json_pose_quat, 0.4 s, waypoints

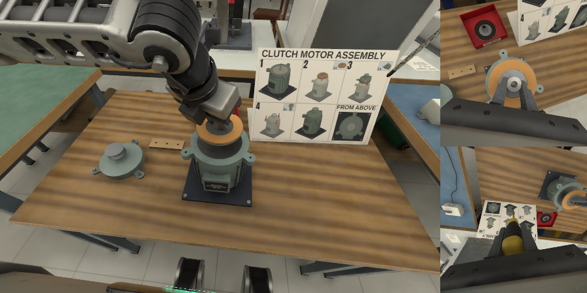R 393 -259 473, 29 3 -96, -36 93 -9, 29. L 393 41 233, 38 -20 -90, -47 -88 0, 26. Base. Head 6 51. Camera 116 8 489, 63 7 -78, 11 -99 0
{"right": {"position": [0.393, -0.259, 0.473], "rotation": [0.149, -0.190, 0.970, -0.015], "gripper": 0.029}, "left": {"position": [0.393, 0.041, 0.233], "rotation": [0.054, 0.947, -0.236, 0.213], "gripper": 0.026}, "base": [0.000, 0.000, 0.000], "head": [0.107, 0.888]}

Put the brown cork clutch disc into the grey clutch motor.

{"right": {"rotation": [0.148, -0.189, 0.971, -0.015], "gripper": 0.000}, "left": {"position": [0.392, 0.041, 0.206], "rotation": [0.053, 0.947, -0.236, 0.213], "gripper": 0.000}}
